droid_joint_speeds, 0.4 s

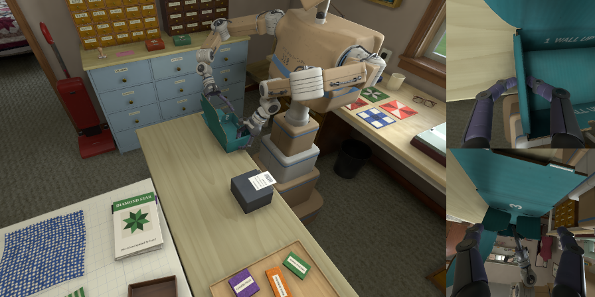R joints 73 49 -97 93 -31 27 -50, 401 -133 51, 1 82 -58, -99 -9 -13, 126, tips 0 -74 146, 0 74 146. L joints 100 10 -122 113 -55 -32 -83, 414 100 26, 46 -13 -88, -6 -99 12, 12, tips 0 17 146, 0 -12 145. Torso joints 546. Base. Camera 823 787 781, -31 -64 -70, -90 43 0

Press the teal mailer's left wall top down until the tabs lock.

[0.57, -0.05, -0.07, 0.66, -0.38, -0.68, -0.53, 0.23, 0.000, 0.025, -0.002, 0.000, -0.034, -0.002, 0.00, 0.00, 0.00, -0.01, 0.00, 0.00, -0.01, 1.00, 0.000, -0.020, -0.011, 0.000, 0.026, -0.014, 0.000, 0.000, 0.000, 0.000]
